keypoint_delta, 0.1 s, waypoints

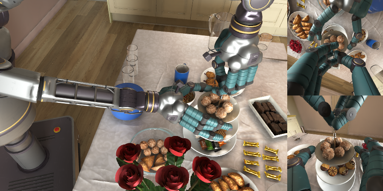R 262 741 598, 98 21 7, 7 0 -100, 158, tips 0 -96 232, 37 125 232, 0 91 234, -37 124 232. L 285 631 605, 0 100 0, -38 0 93, 0, tips 0 5 228, 37 2 230, 0 -13 236, -37 2 230. Camera 1705, -2 75 66, 100 2 0

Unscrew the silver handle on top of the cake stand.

R501500499502501486500500516t500509501i500500500m500485501r500500500 L499499496489501488512501511t500486493i500501500m500516493r500501500
